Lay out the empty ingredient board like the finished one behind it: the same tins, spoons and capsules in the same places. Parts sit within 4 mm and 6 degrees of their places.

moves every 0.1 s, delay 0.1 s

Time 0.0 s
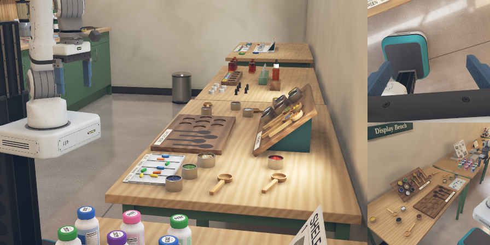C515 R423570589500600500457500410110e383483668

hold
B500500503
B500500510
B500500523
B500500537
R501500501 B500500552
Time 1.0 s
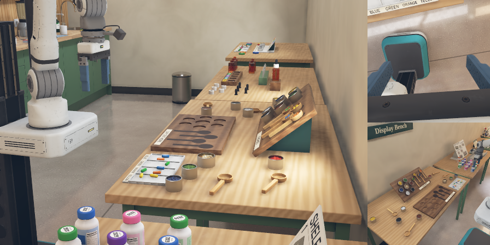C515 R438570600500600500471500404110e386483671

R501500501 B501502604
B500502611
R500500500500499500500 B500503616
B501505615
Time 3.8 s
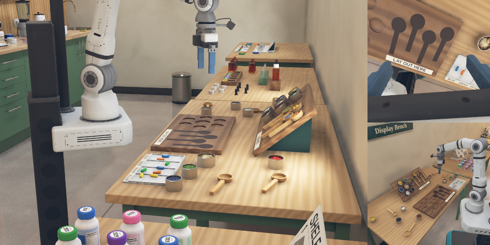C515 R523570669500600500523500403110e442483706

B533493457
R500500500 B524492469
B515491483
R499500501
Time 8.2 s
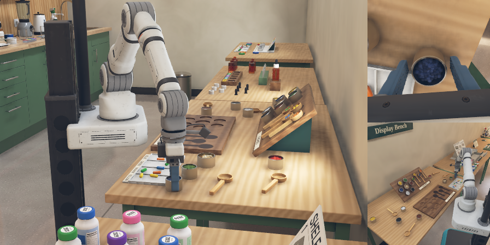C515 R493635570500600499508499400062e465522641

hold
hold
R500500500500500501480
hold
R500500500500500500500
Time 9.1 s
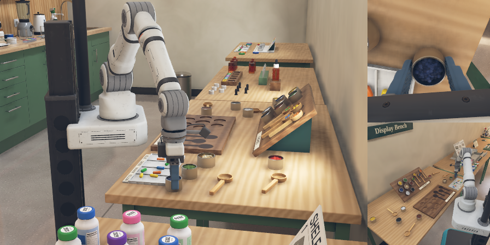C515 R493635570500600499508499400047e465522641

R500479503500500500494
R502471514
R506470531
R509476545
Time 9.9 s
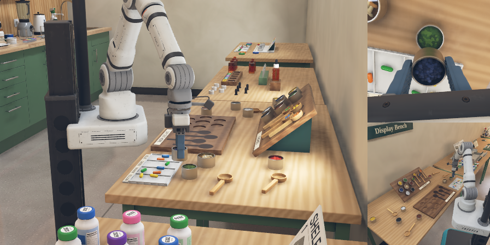C515 R497621597500600499508499400047e464504660

R509500556
R509500556
R510500556501500499500
R510500555
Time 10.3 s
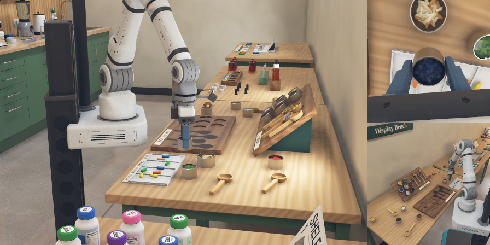C515 R501621621500600499508499400047e464495673

R510500555
R510500556
R510500556
R510500556
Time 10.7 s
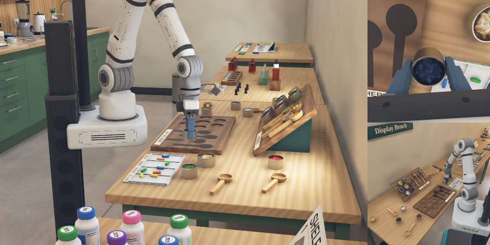C515 R506621649500600499508499400047e463489689

R510500556
R510500556
R510499555
R511499555
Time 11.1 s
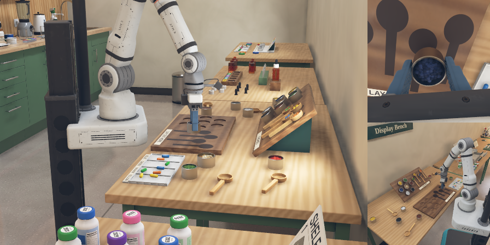C515 R510621673500600499508499400047e462486701

R511500556
R511500556
R511500556
R511500556
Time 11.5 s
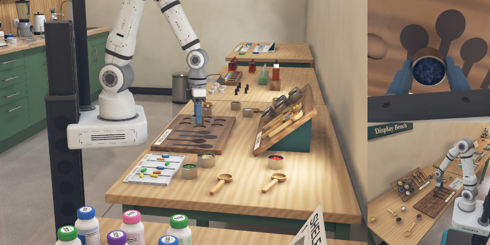C515 R513621694500600499508499400047e462485708

R511500557
R511499557
R511499557502500500500
R511500557
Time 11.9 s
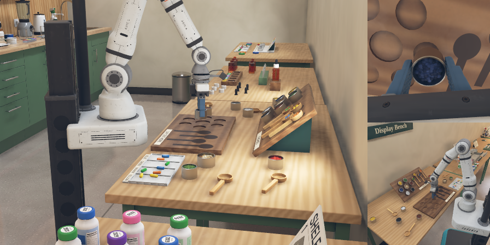C515 R518621722500600499508499400047e465485718

R511501557
R512502555
R511504553
R509507545
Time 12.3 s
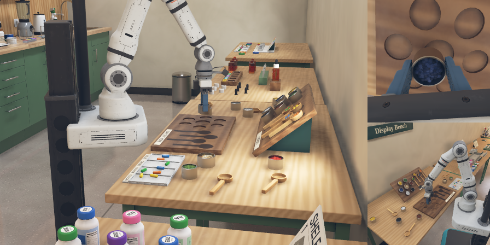C515 R522621742500600499508499400047e468487725

R507510533
R505509519
R502505507
R501501501
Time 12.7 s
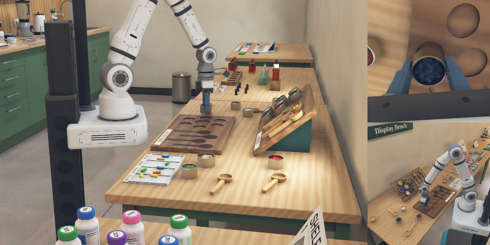C515 R524625755500600500508500400047e474490733

hold
hold
hold
R500504499
R500508498
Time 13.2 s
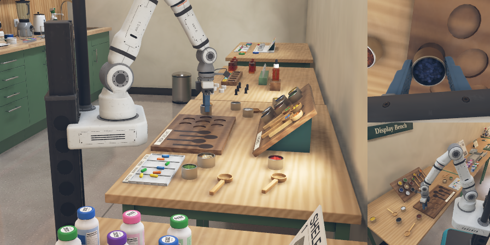C515 R524625755500600500508500400047e475491733

R499510498
R499510498500501500500
R500510499
R500509500
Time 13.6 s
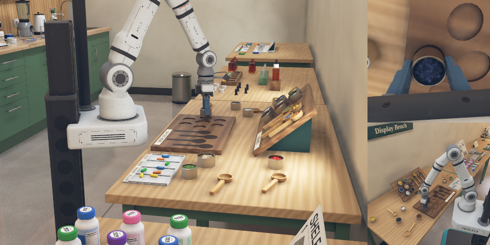C515 R524629754500600500507500400047e477492734

hold
R499501500
hold
R500500500
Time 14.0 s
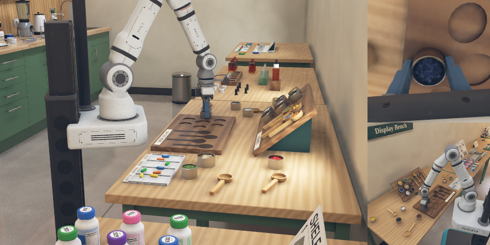C515 R524632754500600500507500400047e479493735

R500500500500500500515
hold
hold
hold
hold
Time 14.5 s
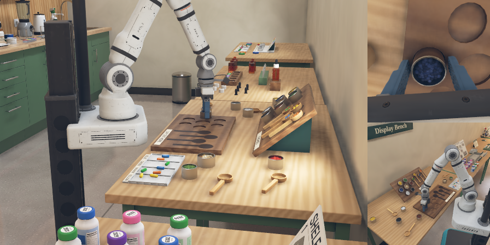C515 R524632754500600500507500400062e479493735

R500500500
R500498500
R500490500
R500480503
R501474514
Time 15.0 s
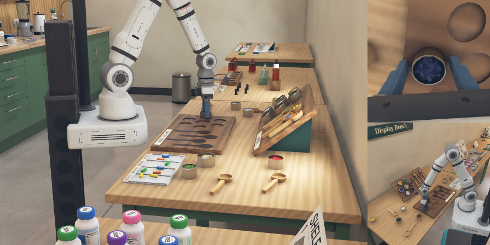C515 R524630754500600500507500400062e477492734

R503474527
R504483538
R504494543
R504503542
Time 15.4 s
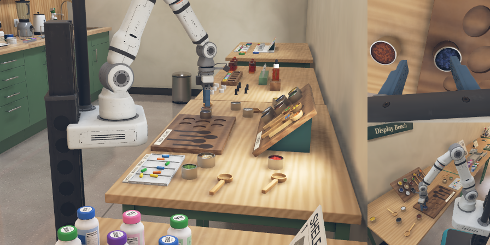C515 R525620764501600500507500400062e471490736

R504508538
R502512526
R501514515
R501510506
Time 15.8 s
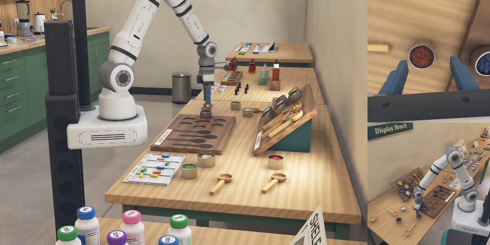C515 R526623780500600500507500400062e475494745

hold
hold
hold
hold
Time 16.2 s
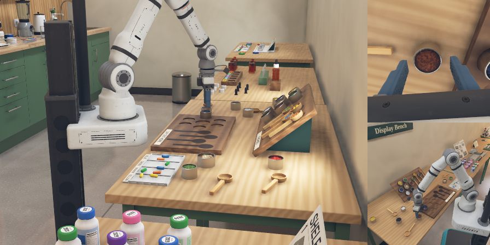C515 R526626781500600500507500400062e477495747

R498510501
R497520502
R499522502
R500516501
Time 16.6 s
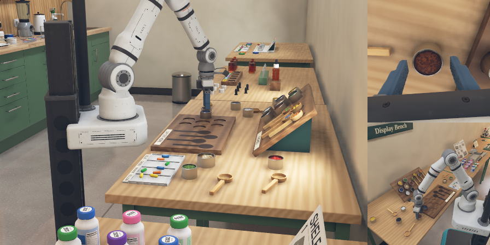C515 R525631782500600500507500400062e481498750

R500508500
hold
hold
R500500499
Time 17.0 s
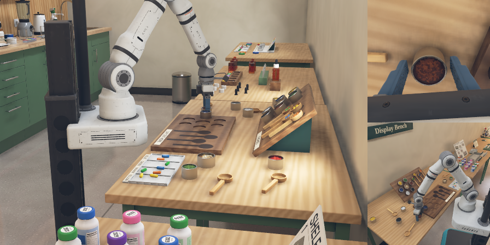C515 R526635782500600500507500400062e482499750

R500500500500500500480
hold
hold
hold
hold
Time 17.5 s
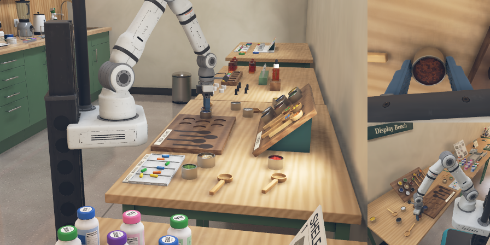C515 R526635782500600500507500400047e482499751

hold
R500498499500500500494
R499487498
R499475495
R497468483
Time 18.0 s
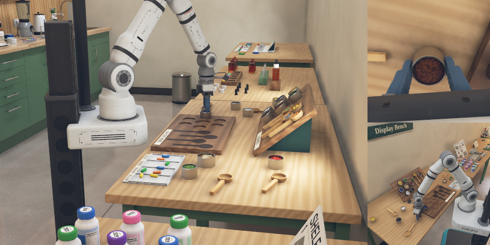C515 R526633782500600500507500400047e481498749

R495468469
R493475457
R491485451
R492494448
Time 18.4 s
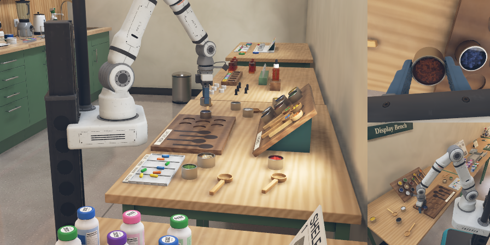C515 R523619767500600501507501400047e469489735

R492498447
R492500447
R491501447
R491502447
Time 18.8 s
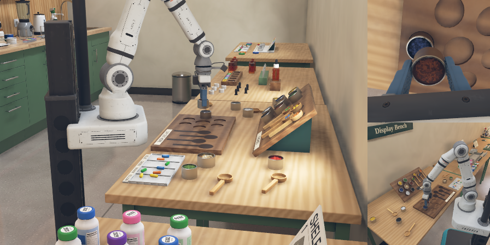C515 R520618744500600501507501400047e464486725

R492505447
R493511451
R494516457
R496519471
